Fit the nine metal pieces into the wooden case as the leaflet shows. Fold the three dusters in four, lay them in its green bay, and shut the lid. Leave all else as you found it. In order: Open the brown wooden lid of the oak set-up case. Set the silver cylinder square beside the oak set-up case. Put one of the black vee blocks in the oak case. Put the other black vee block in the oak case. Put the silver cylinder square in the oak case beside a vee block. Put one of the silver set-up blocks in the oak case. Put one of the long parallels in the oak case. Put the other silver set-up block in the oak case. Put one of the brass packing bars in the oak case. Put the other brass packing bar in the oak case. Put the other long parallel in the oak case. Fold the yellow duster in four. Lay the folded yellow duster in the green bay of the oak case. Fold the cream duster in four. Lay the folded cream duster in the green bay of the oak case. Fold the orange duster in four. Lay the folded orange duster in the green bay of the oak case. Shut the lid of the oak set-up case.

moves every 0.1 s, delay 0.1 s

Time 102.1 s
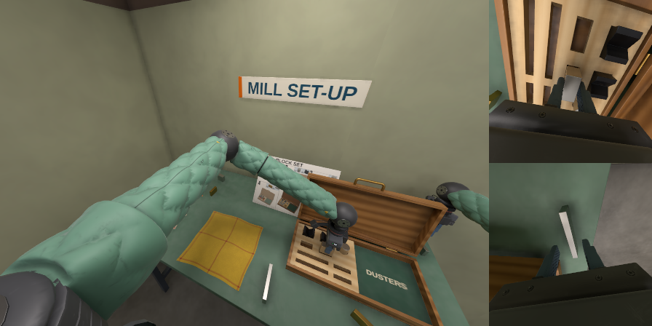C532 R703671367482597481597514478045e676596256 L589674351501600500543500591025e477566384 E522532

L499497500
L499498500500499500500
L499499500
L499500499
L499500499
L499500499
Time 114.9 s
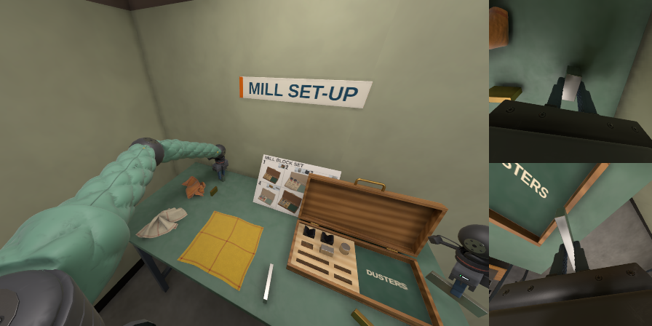C532 R670661308512597481585500552014e690579196 L458682488500600500562500579025e407573383 E522532

R478498504500484500500
R478499505500484500500
R478499506500484500500
R478499507500484500500
R478498507500484500500
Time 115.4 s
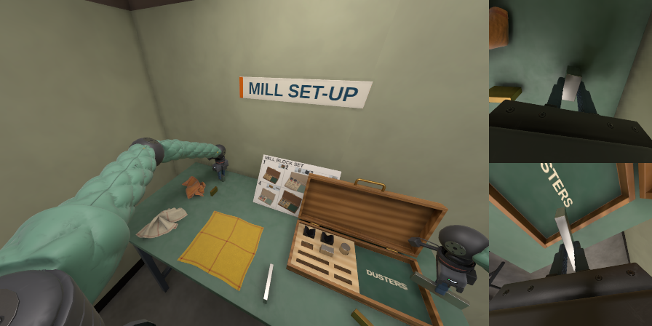C532 R660662311517597485567500575014e690582200 L458682488500600500562500579025e407573383 E522532

R479498507500484500500
R481499506500485500500
R483499505500487500500
R488498503500491500500
R491497502500494500500
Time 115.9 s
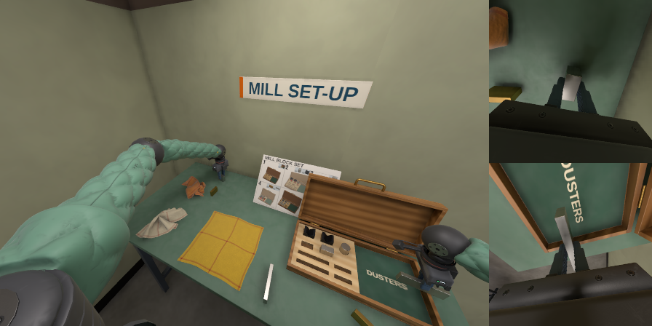C532 R651663314520597490545500589014e690585205 L458682488500600500562500579025e407573383 E522532

R495497501
R497497500
hold
hold
L499493498
L498485498
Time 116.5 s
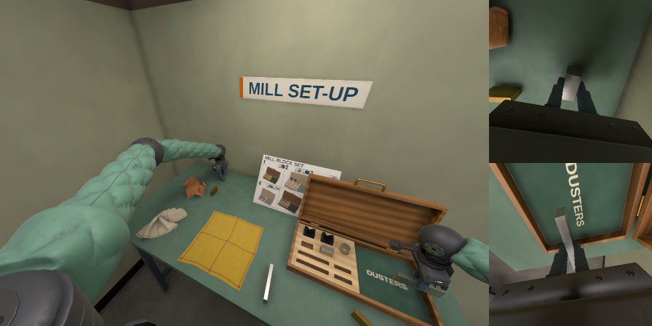C532 R649663314520598490542500591014e690585206 L458682488500600500562500579025e407573383 E522532

L499473499
L499465498
L500457492e498480501
L501456484
L503466471500499500500
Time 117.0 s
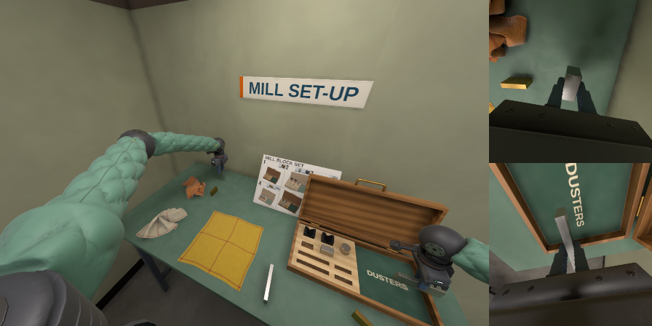C532 R649662314520598490542500591014e690585205 L458667486500600500562500579025e402565381 E522532

L503478460500498500500
L503488453500498500500
L504490452500498500500
L504492452499498500500e482492491
L506491452499498500500e485492492
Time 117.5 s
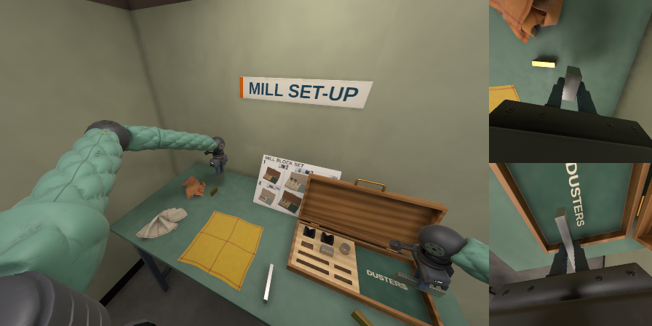C532 R649662314520598490542500591014e690585206 L461659465500600501559499581025e385554375 E522532

Re500501508 L508492452500498500500e488494493
L512492453500498500500e491496495
L516494453499498500500e495498497
L519495456499497500500e502498501
L524496457500497500500e507498504
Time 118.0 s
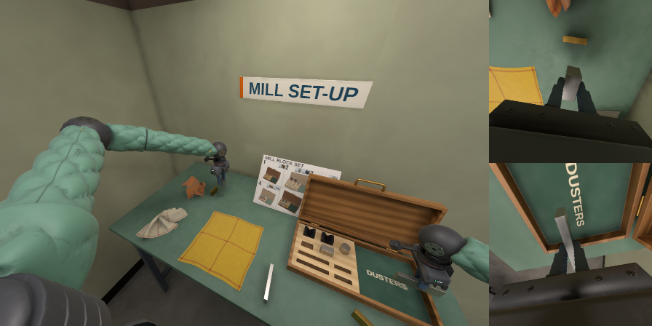C532 R649662315520598490542500591014e690585206 L467656442500600500556500583025e375550369 E522532

L528497460500498500500e510499506
L531497463500498499500e515501509
L533499464500497499500e519501511
L533499466e524498513
R499497499 L534499465500498500500e526500514
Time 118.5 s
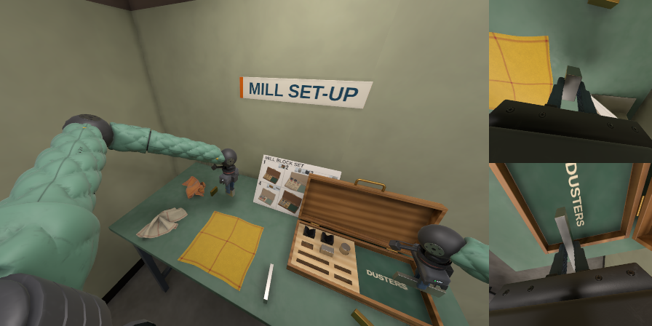C532 R649663315520598490542500591014e690585206 L482656422500600501552500585025e377548370 E522532

L533498467500497500500e527501514
L534499465e527502514
L533499466500498500500e529502514
L534499465500498500500e530502514
L534499466499497500500e532503514
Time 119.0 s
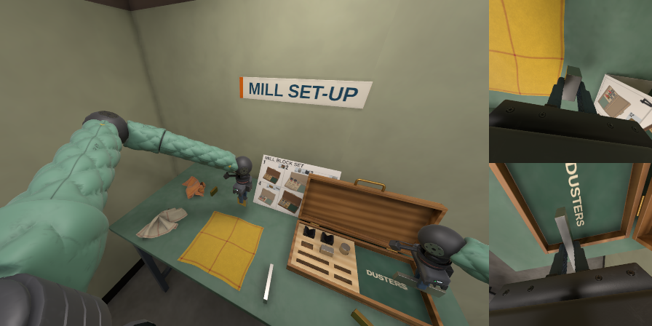C532 R649663315520598490542500591014e690585206 L499657405500600501549500587025e387547376 E522532

L534499466e534503514
L534499467500498500500e536502514
L534499467500498499500e537503513
L534499468500497499500e538504512
L535499469500497500500e541505512
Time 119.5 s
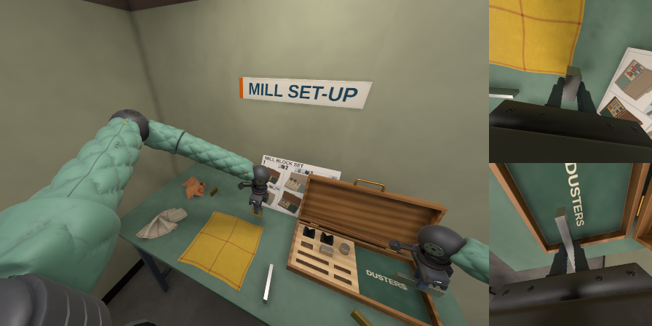C532 R649663315520598490542500591014e689585207 L518658389500600500545500589025e402547382 E522532

L537498472e544505512
L539499473e546507511
L540501475e548509509
L540501476e549508507
Re500503505 L541499479e548507506
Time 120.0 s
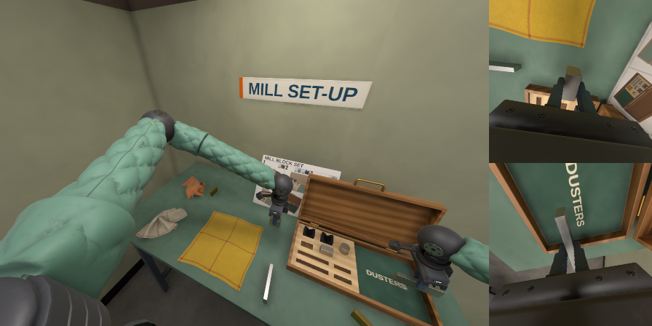C532 R649662315520598490542500591014e689584207 L538659375499600500543500590025e422548387 E522532

L542498480e548506505
L543500480e552508503
L542502480e550511501
L542501480e550511499
L539501482e545512498
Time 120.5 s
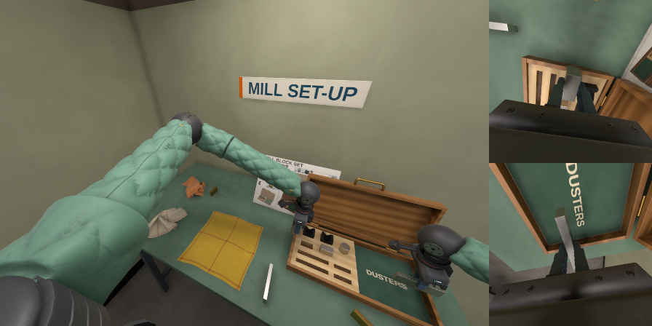C532 R648662315520598490542500591014e689585207 L560660365499600500543500590025e446551389 E522532

L530510486e539517497
L515520491e526520498
L504521497e516518498
L500514499
L498508499
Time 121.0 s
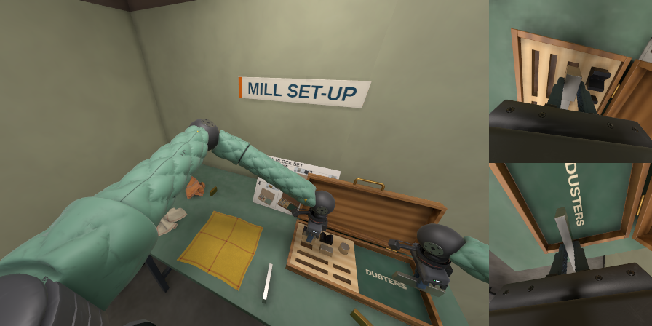C532 R648663315520598490542500591014e688585207 L571668360499600500543500590025e460557388 E522532

hold
hold
hold
hold
L498497500
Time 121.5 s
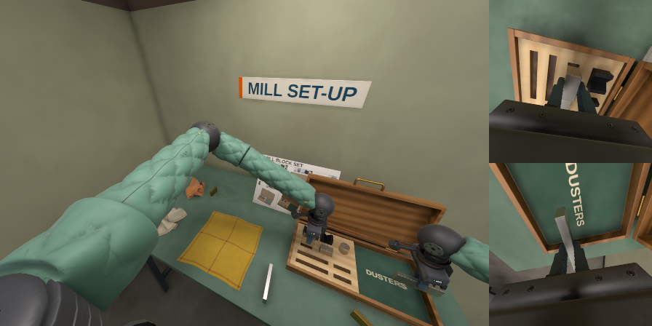C532 R648663315520598490542500591014e689585207 L571670360500600500543500590025e461559388 E522532

L497497501
hold
hold
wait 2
L499499499
L500501499500499500500
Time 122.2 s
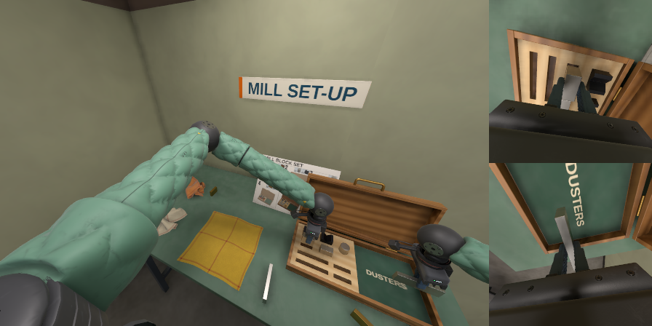C532 R648663315520598490542500591014e689585207 L571670360500600500543500590025e460559388 E522532

L500503499
L500503499
L499503499500500499500
L499502499
L499501499
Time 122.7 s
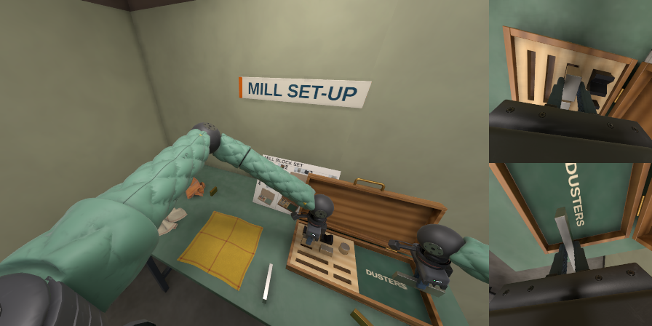C532 R648663315520598490542500591014e689585207 L571673360500600500542500591025e461560388 E522532

L499500499
hold
hold
L499498499
hold
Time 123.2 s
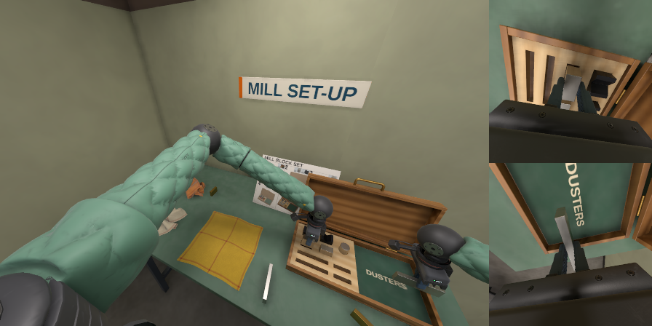C532 R648663315520598490542500591014e689585207 L571674360500600500542500591025e461561388 E522532

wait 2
L498497500
L498498500
L497499500
hold
L498500499
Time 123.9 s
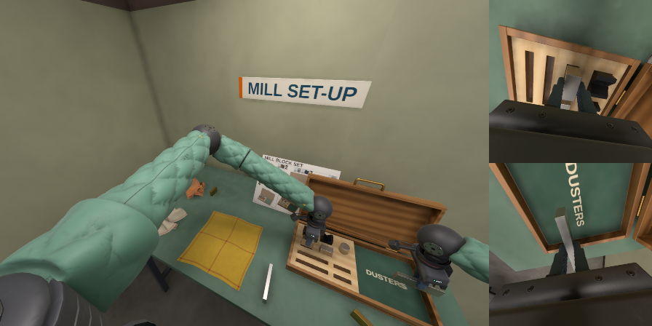C532 R648663315520598490542500591014e689585207 L571674360500600500542500591025e461562388 E522532

L499500499
L499501499
L499500500
L498500500
L498500500
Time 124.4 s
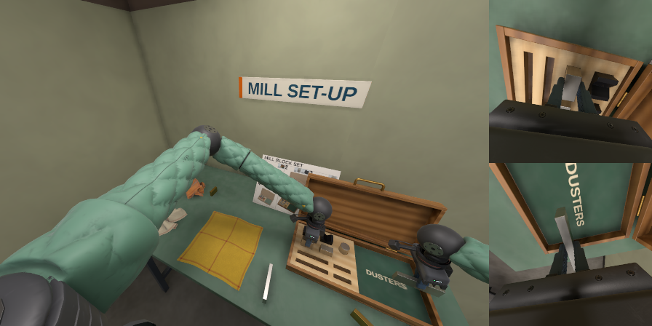C532 R648663315520598490542500591014e689585207 L571676360500600500542500591025e461563388 E522532

L499500499
L499500499
L499500499
L498500499
L498500499
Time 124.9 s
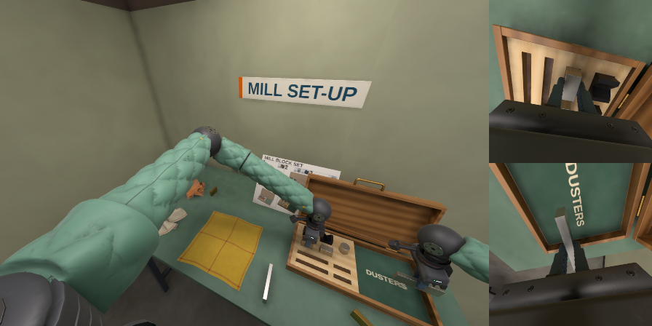C532 R648663315520598490542500591014e689585207 L571677360500600500542500591025e461564388 E522532

L498500500
L499501500
L499501499
L499500499
L498500499
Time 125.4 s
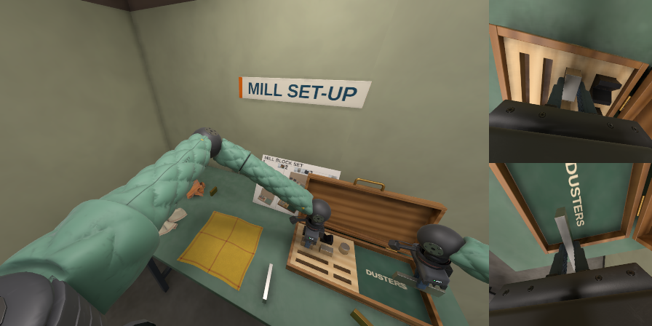C532 R648663315520598490542500591014e689585207 L571679360500600500542500591025e462565388 E522532

L498500499
hold
hold
L499500499500500500510
L499500499500500500507
hold
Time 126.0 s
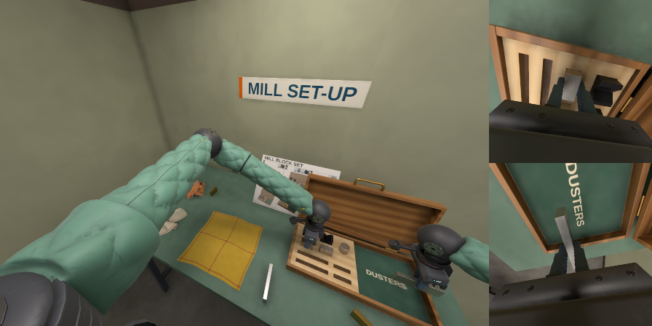C532 R648663315520598490542500591014e689585207 L571680361500600500542500591025e462565388 E522532

hold
L499499500500500500506
hold
L498498499
hold
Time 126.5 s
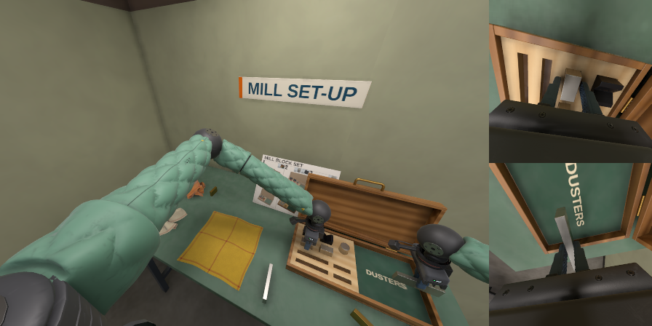C532 R648663315520598490542500591014e689585207 L571680361500600500542500591038e462566388 E522532

hold
hold
R496497501 L499492500
R492497502 L499485499
R488496504 L499475499
R485496505e500505510 L497469500e499483501
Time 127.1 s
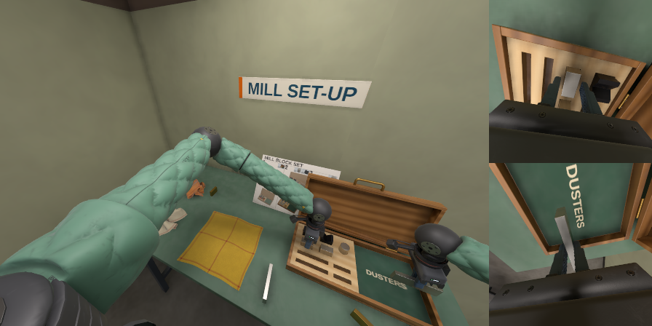C532 R646663316520598490542500591014e688585208 L571676360500600500542500591038e461564388 E522532

R481496507501499499500e498509518 L491463504500502500500
R478497508 L482465508500505500500
R476497509 L469475514500509500500
R477495509 L461486518500513500500e464491502
R477496509 L456495520500514500500e462495501
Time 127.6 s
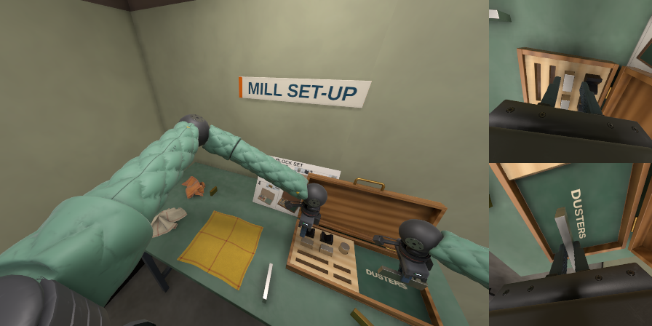C532 R637662320521597491541499591014e688589216 L562661365500600500550500586038e451553389 E522532

R477497508 L456496520500514500503e461494500
R478496508 L457496520500513500500
R478497508 L457497520500514500500
R478497508 L456497520500514500500
R477496509 L456495520500514500500
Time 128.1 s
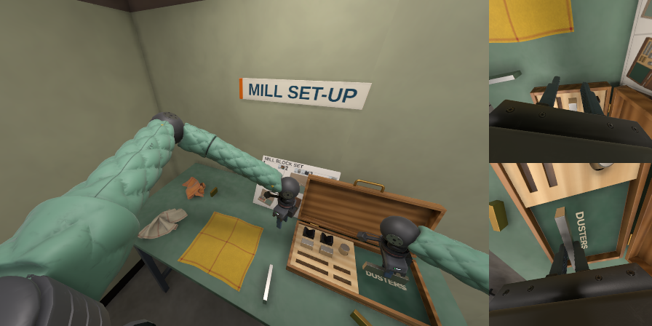C532 R626664324521597491541499591014e686594225 L541662375501600500571500571041e429551388 E522532

R477496509 L456496521500514501500e463496493
R477497509 L457496520500513501500e465496492
R478497508 L457496520500513500500e466496491
R478495509 L456495520500514500500
R477497508 L456496521501514500500
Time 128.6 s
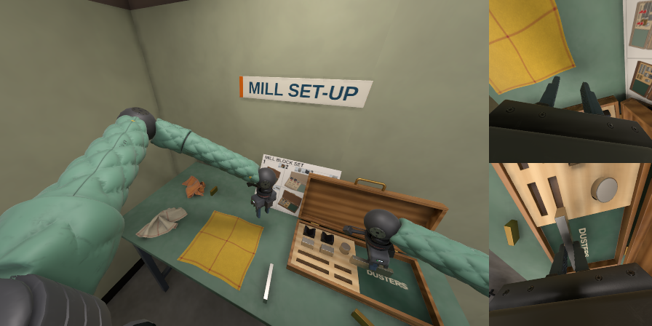C532 R616661329521597491541499591014e684598234 L519659386500600500586500552041e408547383 E522532

R477498508 L457497521500514500500
R478497508 L458497523500514500500
R478496509 L460498525500514501500e474500489
R478497508e490507526 L463499527500515501500e480499492
R478497508e489506526 L465498529500516500500e482501491
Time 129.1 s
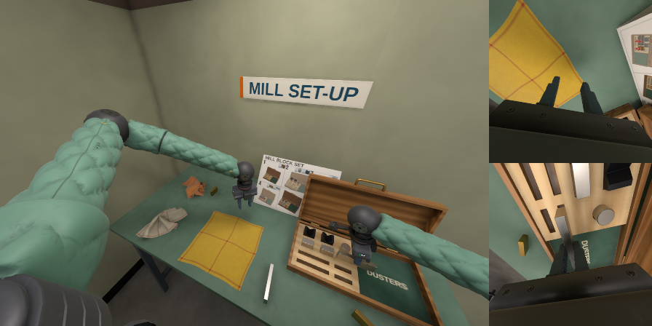C532 R605661334521597491541499591014e680602245 L498658398500600500596500528041e388546376 E522532

R478497508e488506525 L466499530501517500500e484503492
R478497508 L467500530501516500500e488506494
R478497508 L468500531500516500500e490505495
R479498507 L468500532500517500500e492505496
R478499507e489500526 L468500533501517501500e494505497
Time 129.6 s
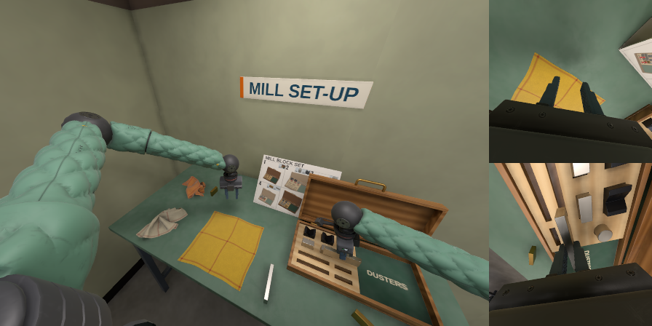C532 R594662338521597491541499591014e675606255 L481659415501600500600499499041e377546370 E522532

R479499508e491492529 L468499532501517501500e495505499
R479500508e489494528 L468499532500517500500e497505498
R479500507e487502524 L468499532500517500500
R478500506e485507522 L469499531501517500500
R479501507e485507522 L469499531501516500500
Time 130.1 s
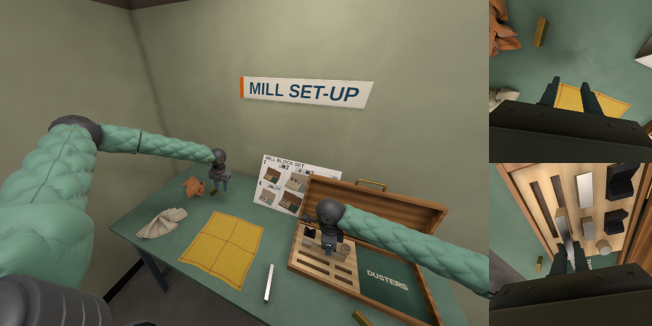C532 R583663342521597491541499591014e670605267 L465659432500600500595500469041e371548366 E522532

R480503507e487498524 L469500531500516500500
R483505506e489491524 L472503530500516501500
R489508504e492494517 L478509527501513501500
R496511500e494502508 L486515522501508500500
R500511498 L492516516501504500500
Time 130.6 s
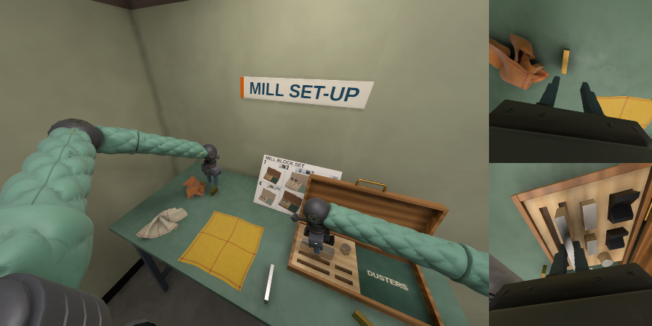C532 R575667346521597491541499591014e666604276 L451663447500600500584500446041e370550365 E522532

R501506498 L495510510501502500500
L498504504
L499500500
R500497499
hold
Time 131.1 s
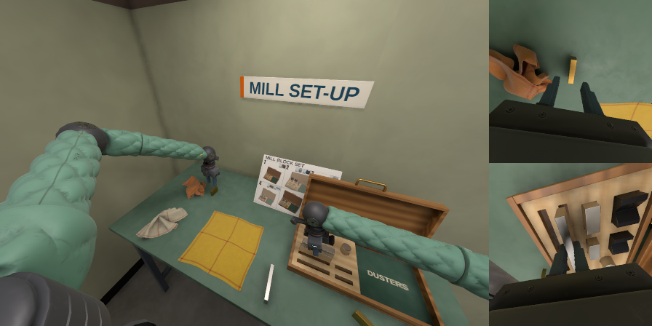C532 R575670345521597491541499591014e665605276 L449667452501600500582500443041e372553367 E522532

hold
hold
R502498498 L502498498
R503498498 L503497498
hold
hold
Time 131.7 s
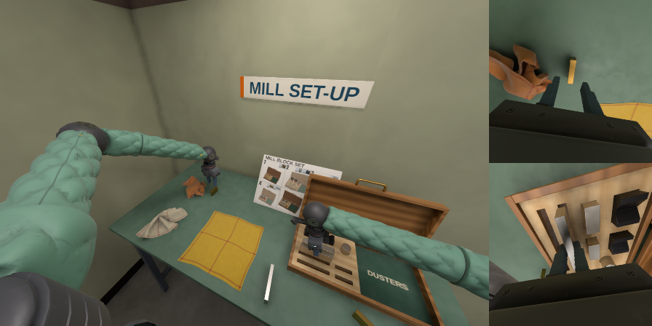C532 R575670345521597491541499591014e665605275 L449667451500600500582500443041e372553367 E522532

hold
R500502499
R500506500499500500500
R500506499
R500502499
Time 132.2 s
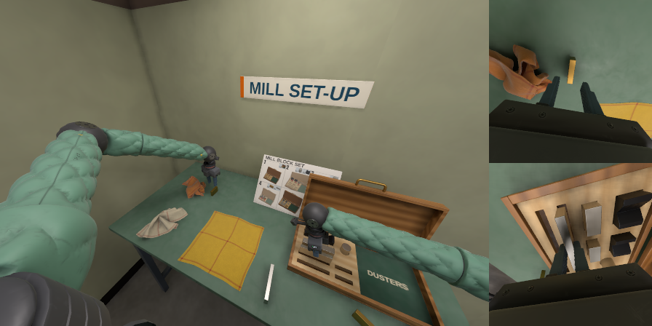C532 R575672346521597490541500591014e665606276 L450667452501600500582500443041e372553367 E522532

R500500499 L501498498
hold
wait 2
R501498499
R501499499501501500500
R501499499
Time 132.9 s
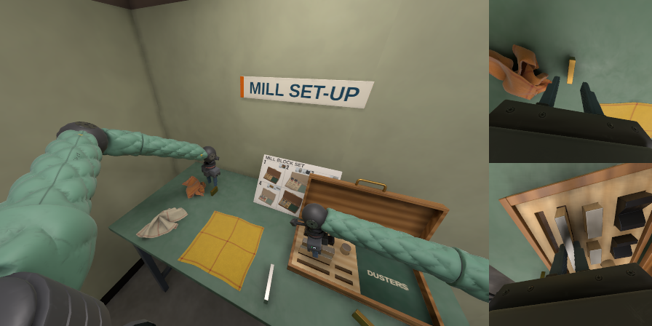C532 R575674346521597490541500591014e665607276 L450667451501600500582500443041e372553367 E522532

R501500498
R501500498
R500500499
R500500499
R500501499
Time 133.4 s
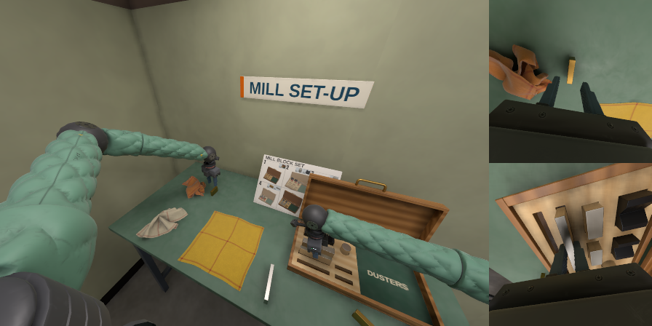C532 R575675346521597491542500591014e665608275 L450667451501600500582500443041e372553367 E522532

hold
R500500499
R500500499
R500501498
R501500498
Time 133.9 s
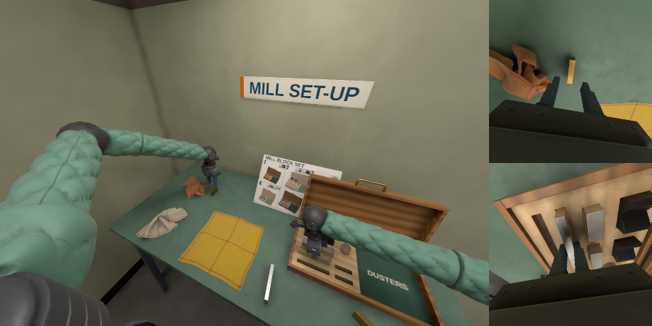C532 R575676346521597491542500591014e664608275 L450667451501600500582500443041e372553367 E522532

R501500499
R500500499
R500500499
R500500499
R500500499
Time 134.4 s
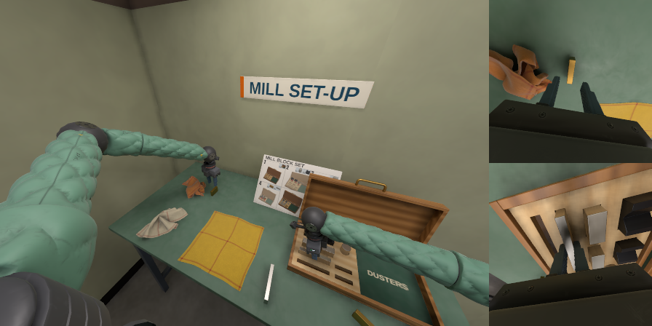C532 R575678346521597491542500591014e664609275 L450667452501600500582500443041e372553367 E522532

R500501498
R500500498
R500499499
hold
hold
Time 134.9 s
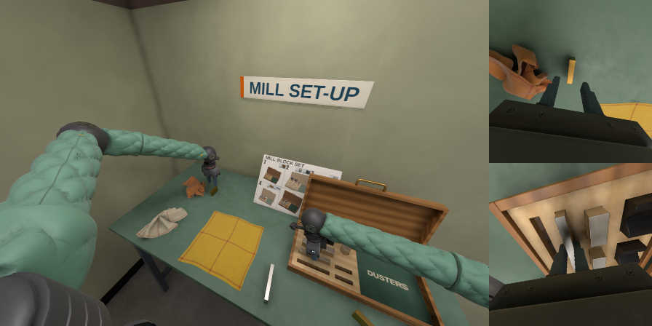C532 R575679346521597491542500591014e664610275 L450667451500600500582500443041e372553367 E522532

R501499499500500501510
R501499499500500501506
hold
hold
R500499498500500500506
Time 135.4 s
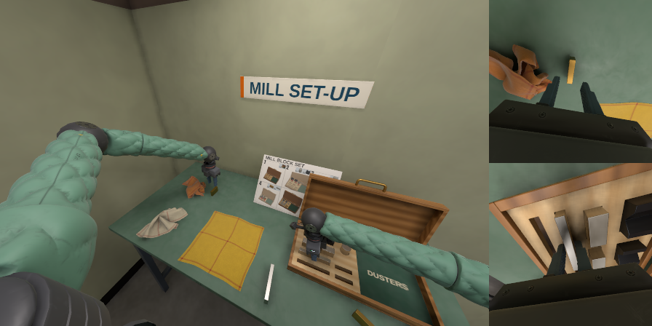C532 R575679346520597491542500591020e664610275 L450667452501600500582500443041e373553367 E522532

hold
hold
R501499499
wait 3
R499495499 L500500499
R498490499 L501503499500498501500
R497483500501500500500 L501506500500496501500
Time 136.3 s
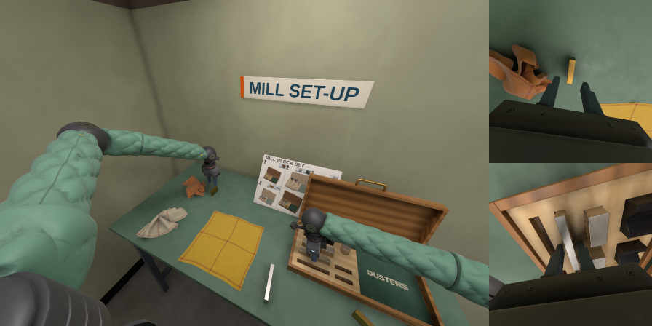C532 R575679346520597490542500591026e664610275 L450667452501600500582500443041e373553367 E522532

R497478500 L501509500500495500500
R497472498 L501513500500493500500
R498471494500501500503 L501515499500493500496
R504476485501504501500e508490494 L501515499500495500500
R510485477502507503505 L501514499500498500493
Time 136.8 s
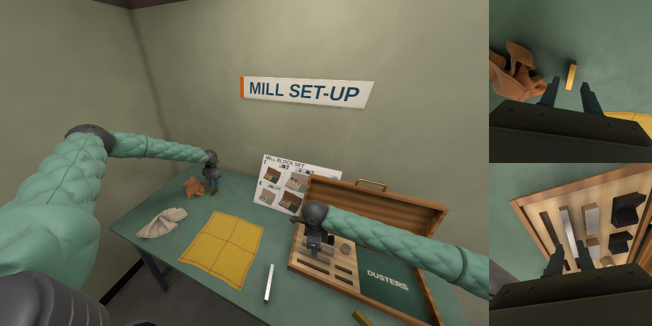C532 R574668345520598491543499590026e665606276 L450674452500600500588500452041e375556369 E522532

R514491471503509504500 L501513499
R515495469503509504500 L501511498
R515496470503508503500 L501507498
R515496470502508503504 L500505499
R515496471502509503500 L499502499
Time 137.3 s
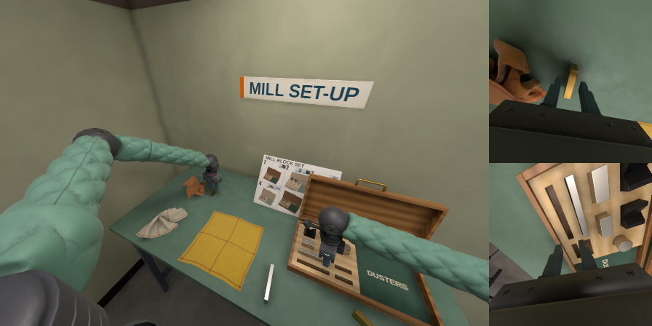C532 R580663332514599494555498584031e674604261 L450681452500600500588500453034e377560371 E522532

R516496471502509504500 L499500499500500500466
R515496471502508504500 L500498499
R515496470502508503504
R516496470503508503500
R516496470503508503500
